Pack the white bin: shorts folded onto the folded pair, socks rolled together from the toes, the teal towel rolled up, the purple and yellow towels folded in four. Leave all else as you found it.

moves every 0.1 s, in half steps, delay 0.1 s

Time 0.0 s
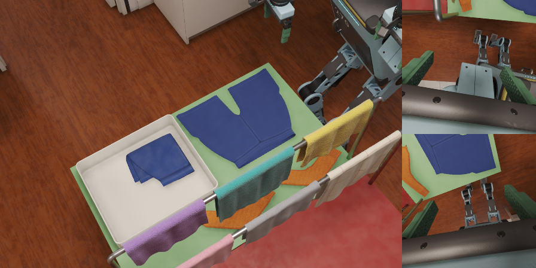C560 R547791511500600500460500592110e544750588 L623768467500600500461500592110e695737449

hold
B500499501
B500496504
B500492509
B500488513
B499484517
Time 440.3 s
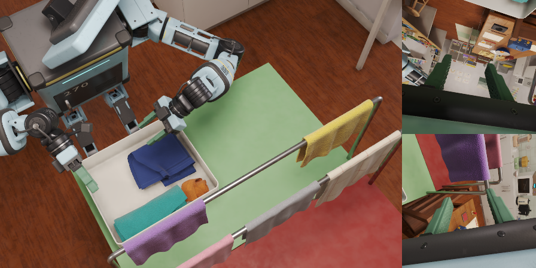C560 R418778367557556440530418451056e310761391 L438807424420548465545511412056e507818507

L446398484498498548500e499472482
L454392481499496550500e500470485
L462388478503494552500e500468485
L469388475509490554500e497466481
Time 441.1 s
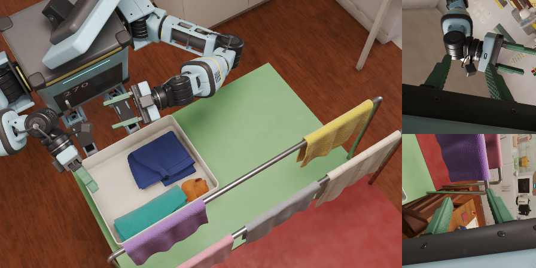C560 R418778367557557440530418451056e310761391 L422760413413483454532552421056e507802499

L518426445528478550500e494456489
L525444439531474547500
L531460437535472544500
L534476439538470541500
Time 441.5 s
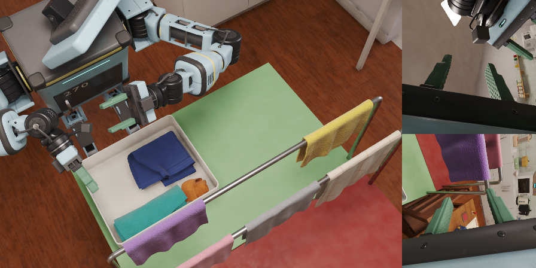C560 R418778367557557440530418451056e310761391 L427745400432467434520578441056e505792496

L538494440540468538500e491452496
L542508445540466533500e488458492
L544524450544466529500e487456494
L546536457543466526500
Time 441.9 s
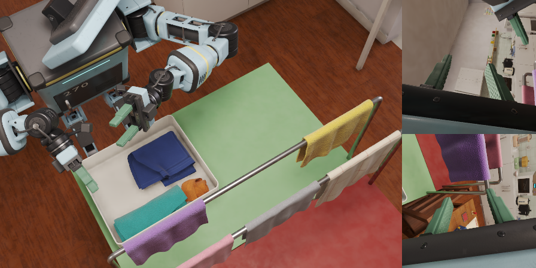C560 R418778367557557440530418451056e310761391 L436745387460476412506596471056e503782494

L545544468543464522500
L544550480542464519500
L541554492541466516500
L541556501541468512500
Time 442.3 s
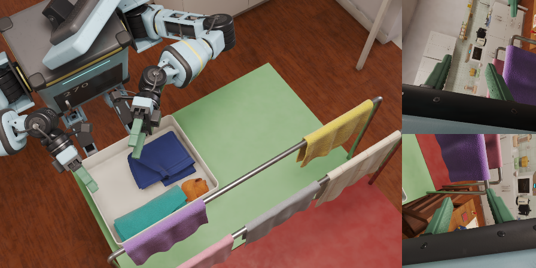C560 R418778367557557440530418451056e311762391 L446755381487503401493600503056e500773494

L540552509539468511500
L536552516538470508500e487464505
L531548523534474507500e487466505
L528540526531476505500e487468505
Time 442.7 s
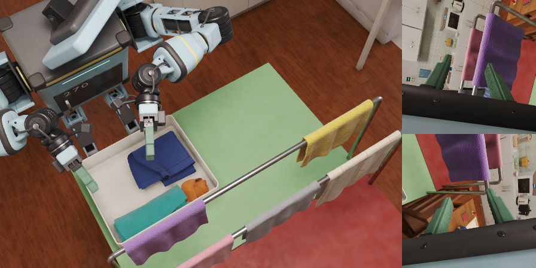C560 R418777367557556440530418451056e311761391 L454767384508531405482594529056e497766494

L525538527527478503500e488474503
L522530525523480502500
L517526525522484501500
L514518522517486501500
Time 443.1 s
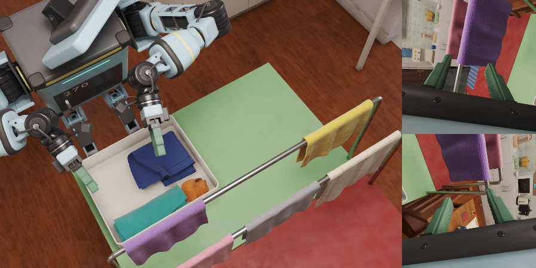C560 R418778367557557440530418451056e310761391 L459775390521549415474586543056e495760495

L511514518513490501500
L508510512509494500500e493488501
L504506506504496500500
hold
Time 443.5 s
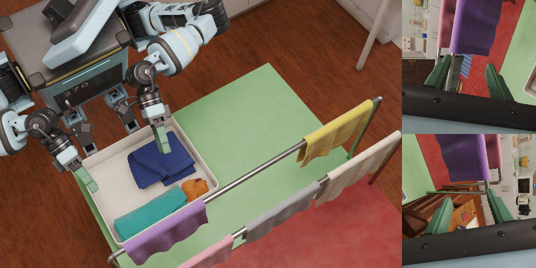C560 R418778367557557440530418451056e310761391 L461778393527556422471582549056e494758496

hold
R501500498 L501500498
R511502490503500503500 L506502487504500502500
R524504480506502505500e529490500 L510504472508498501500
R537504466509504509500e548488500 L519506454512496503500
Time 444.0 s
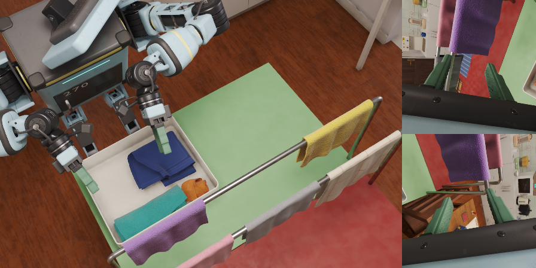C560 R418778366556558441531419450056e312761391 L462778392527557423470581550056e493758495

R547504458511504509500e562492499 L524506443515496507500
R552508453513502510500e571496499 L526510437516498507500
R554504454512502512500 L526506437517498506500
R553502456510504511500 L525506439515496505500
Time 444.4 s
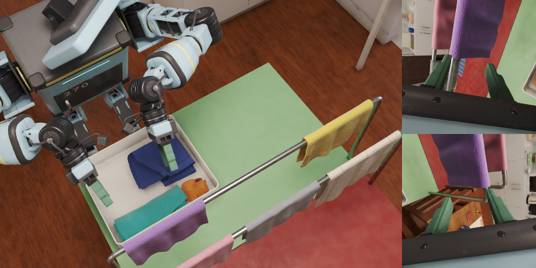C560 R428779357550566445535426443056e325759391 L467779380526567430465574558056e487759485

R550506457511504509500 L524508443515496505500
R540502465509502509500 L519504452511496505500
R529502476506502505500 L513504466507498503500
R514500489 L507500484
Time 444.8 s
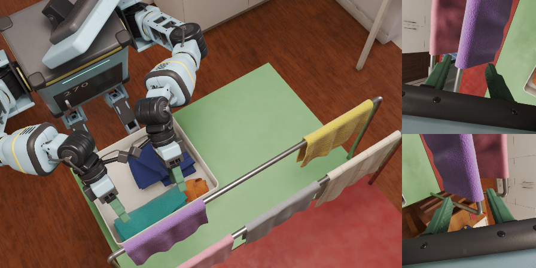C560 R439781348543575450540435436056e342760393 L472781368524575439461565565056e476762473

R503498497500500500500
hold
hold
R502504495 L502508495
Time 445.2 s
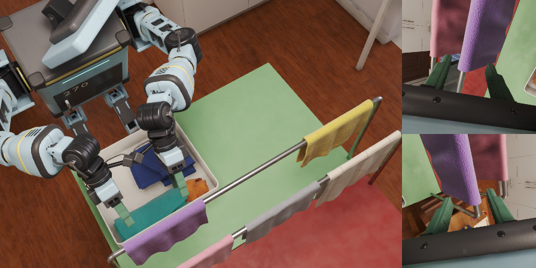C560 R441781346542576451540436435056e346761394 L472781366524576440460564566056e474762470

R504510491500500500497 L506516487500500500497
R506518487 L506524481
R507522484 L509528475
R510524483 L511530474500498500500
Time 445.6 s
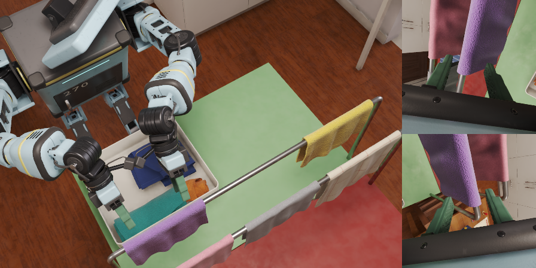C560 R442783345542576451540436435053e347762393 L473784363524576440460564566053e473764469

R511524481498500499491 L511532474500498500491
R513524482 L511532476
R511526481500500500492 L508532477500500500492
R510522483 L508522482
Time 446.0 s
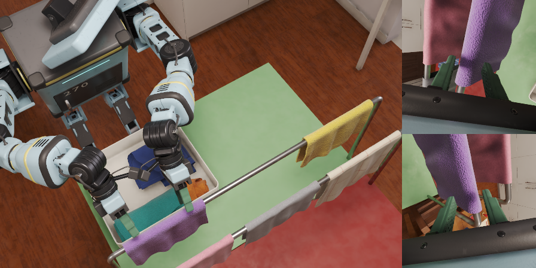C560 R444788340542576451540435435044e350765392 L476791357524576440460564565044e469769464

R508516488e507502503 L506516487
R504508495e505498502
hold
L500498500
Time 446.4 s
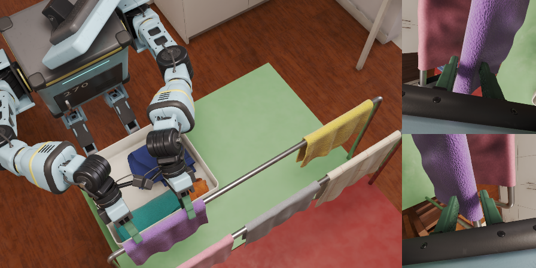C560 R446792338542576451540436435036e352767393 L477795354524576440460564565036e467772462

hold
hold
hold
hold
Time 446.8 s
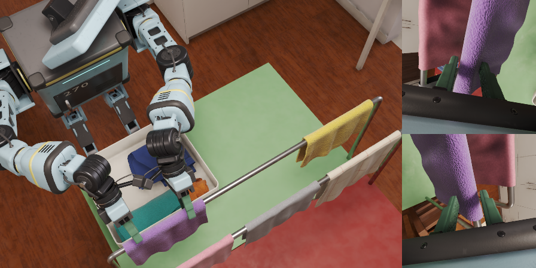C560 R446792338542576451540436435036e352767393 L477794354525576440460564565036e467772462

R500500500500500500497 L500500500500500500497
hold
R500500500500500500497 L500500500500500500497
hold
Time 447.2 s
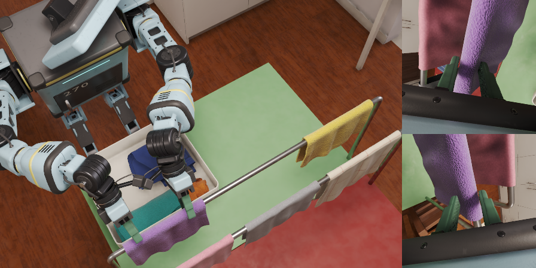C560 R446792338542576451540436435033e352767393 L477794354525576440460564565033e467772462

R500500500500500500497 L500500500500500500497
hold
R500500500500500500497 L500500500500500500497
hold
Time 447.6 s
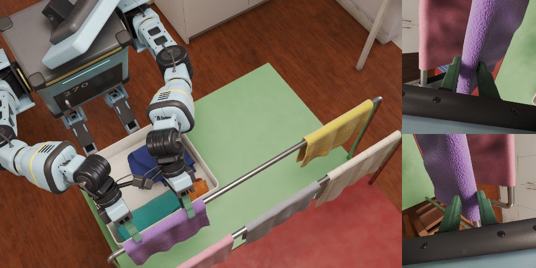C560 R446792338542576451540436435027e352767393 L477794354525576440460564565027e467772462

R500500500500500500497 L499502502500500500497
hold
R500500500500500500497 L499502502502500501497
hold
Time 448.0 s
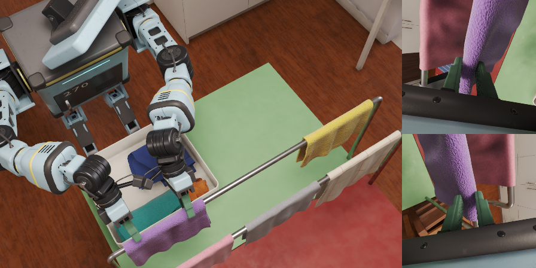C560 R446792338542576451540436435021e352767393 L477794354525576440460565565023e467772462

R499500502500500500497
hold
R500502500500500500497
hold
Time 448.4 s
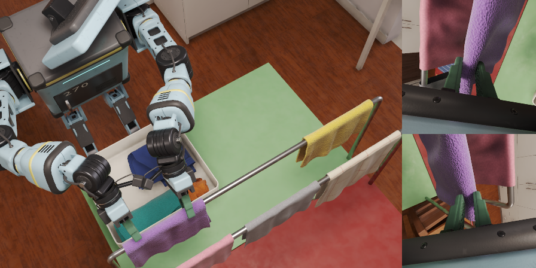C560 R446792338543576451540435435015e352767393 L477794354525576440460564565022e466772462

R500502500500500500497
hold
R500504500502502501497
hold
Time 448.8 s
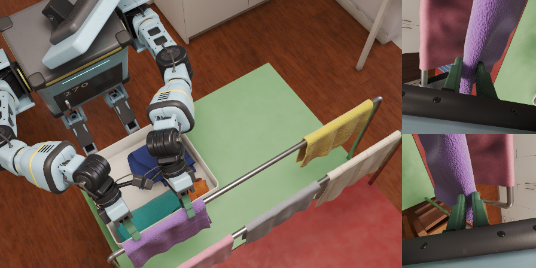C560 R446792338543576450540435435011e351767392 L477794354525576440460564565022e466772462

R500504500
hold
hold
hold
